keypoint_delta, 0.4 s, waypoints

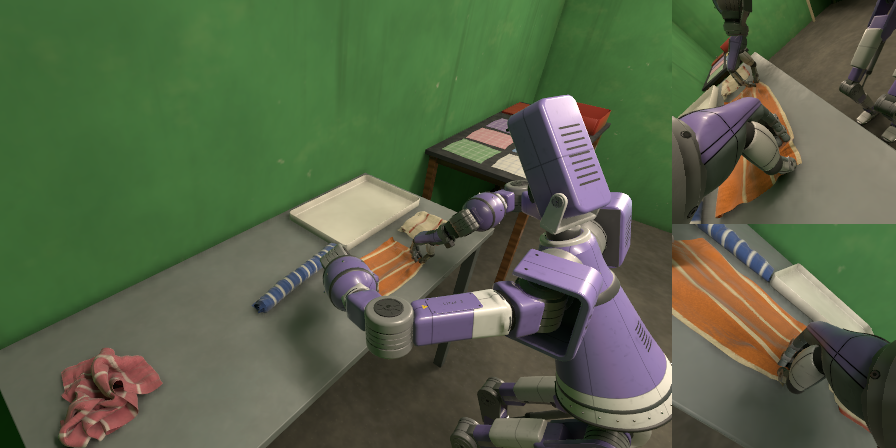R 328 849 1059, 0 100 0, -79 0 62, 0, tips 16 46 119, 20 59 123, 4 58 122, -13 62 122. L 123 846 855, 0 100 1, -77 0 -63, 26, tips 14 -25 125, 21 -66 126, 4 -65 125, -13 -66 121. Base. Camera 1702, 3 56 83, 100 -5 0

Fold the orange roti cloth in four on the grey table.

R500503501501501499501501499t502515494i500486495m501495499r500496500 L504504504515500510489500489t501492499i500509499m500508500r500508500 B500500500
